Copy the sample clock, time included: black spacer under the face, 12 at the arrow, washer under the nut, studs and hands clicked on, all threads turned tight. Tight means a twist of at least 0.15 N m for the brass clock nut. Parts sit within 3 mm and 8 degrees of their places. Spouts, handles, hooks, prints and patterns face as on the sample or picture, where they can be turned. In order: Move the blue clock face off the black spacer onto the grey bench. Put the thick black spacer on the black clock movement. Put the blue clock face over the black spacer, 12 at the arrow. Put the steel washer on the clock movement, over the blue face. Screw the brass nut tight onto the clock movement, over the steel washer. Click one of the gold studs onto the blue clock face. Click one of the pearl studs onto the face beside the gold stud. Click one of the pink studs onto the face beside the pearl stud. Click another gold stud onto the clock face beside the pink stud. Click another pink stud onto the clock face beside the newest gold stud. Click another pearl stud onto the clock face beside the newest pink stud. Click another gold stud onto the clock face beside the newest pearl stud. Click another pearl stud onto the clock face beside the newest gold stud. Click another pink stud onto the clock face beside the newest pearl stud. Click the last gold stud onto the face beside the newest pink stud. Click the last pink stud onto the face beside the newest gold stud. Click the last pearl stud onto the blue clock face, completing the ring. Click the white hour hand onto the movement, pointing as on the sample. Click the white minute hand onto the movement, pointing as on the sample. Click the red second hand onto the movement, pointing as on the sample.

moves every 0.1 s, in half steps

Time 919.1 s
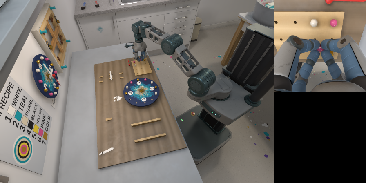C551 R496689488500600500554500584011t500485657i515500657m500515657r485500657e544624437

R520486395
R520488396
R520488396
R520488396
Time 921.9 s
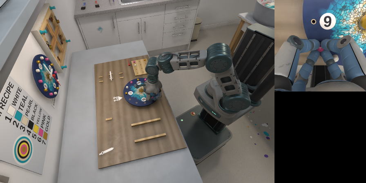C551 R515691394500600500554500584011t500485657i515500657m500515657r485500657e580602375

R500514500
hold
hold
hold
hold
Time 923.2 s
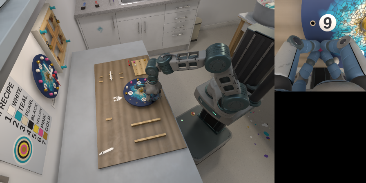C551 R514693394500600500554500584007t500488655i513500656m500513656r487500656e579602375

R495534505t500512494i481500488m500480488r520500488
Rt500509496i486500492m500486492r515500492
Rt500508497i487500493m500486493r514500493
Rt500507497i488500494m500487494r513500494
R495532505
R497520505t500504498i494500497m500493497r507500497
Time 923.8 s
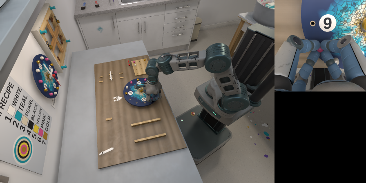C551 R514693394500600500554500584009t500486656i514500656m500514656r486500656e578603375

R498498501t500501500i499500500m500500499r501500500
R500476508t500498500i502500500m500502500r498500500
R499456525t500496500i504500500m500504500r496500500
R497456555t500495500i505500500
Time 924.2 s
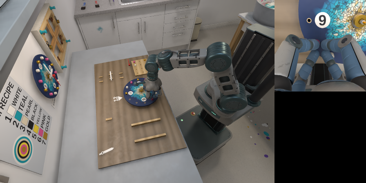C551 R514687398500600500554500584015t500483656i516500656m500517656r483500656e580601376

R491478586t500495501i505500501m500504501r496500501
R490496609t500496501i504500501m500503501r497500501
R489502615i503500501m500503501r497500501
R491504615
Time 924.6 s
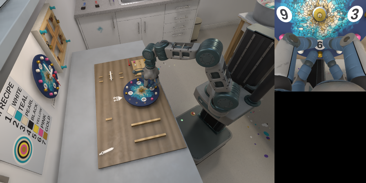C551 R512686420500600500554500584023t500479657i521500657m500521657r479500657e574602384

R491502615e465524558
R491502615t500499500i501500500r499500500
R493504612m500501500
R491506613
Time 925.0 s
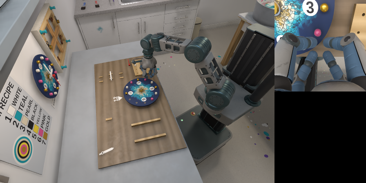C551 R510687444500600500554500584025t500478657i522500657m500522657r478500657e566607397

R491508613
R491510615
R491512613
R489512613
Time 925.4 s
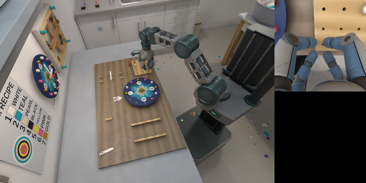C551 R508689468501600500554500584025t500478657i522500657m500522657r478500657e557613413

R491510613e466538585
R491512613e467546588
R491512613
R492518602
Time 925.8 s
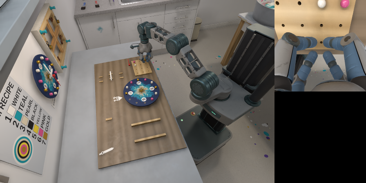C551 R506690489501600499554500584025t500478657i522500657m500522657r478500657e550621432

R494526581
R495534549
R498536521
R499528504
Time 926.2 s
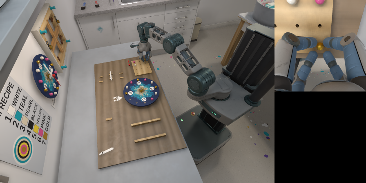C551 R505697501501600499554500584025t500478657i522500657m500522657r478500657e547627443

R499512498
hold
hold
Rt500504500i496500500m500496500r504500500
R501504498
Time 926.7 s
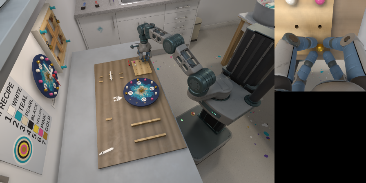C551 R505698501500600500554500584022t500480657i520500657m500520657r480500657e548627442

Rt500504500i496500500m500496500r504500500
Rt500504500i496500500m500496500r504500500
Rt500504500i496500500m500496500r504500500
Rt500504500i496500500m500496500r505500500
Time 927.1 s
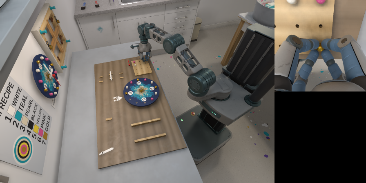C551 R506698500500600500554500584013t500484657i516500658m500516657r483500658e548627442

R498504499t500499500i501500500m500495500r505500500
Rt500499500m500501500r506500500
Rr507500499
R498504499m500501499r507500499
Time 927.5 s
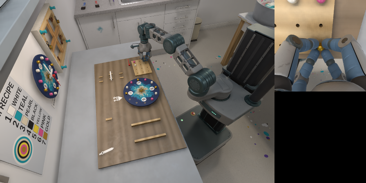C551 R506698500500600500554500584015t500483658i518500658m500516658r484500659e548627442

R496494501t500501499i499500499m500498499r504500498
R495482497t500504498i494500497m500493497r508500495
R498470480t500506497i491500496m500491496r509500494
R499468454r508500496
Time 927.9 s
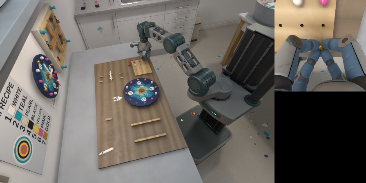C551 R505694498500600500554500584009t500486656i517500657m500514656r489500657e548625441

R498474426t500503499
R498480405
R498480392e520474415
R498480390e523476414
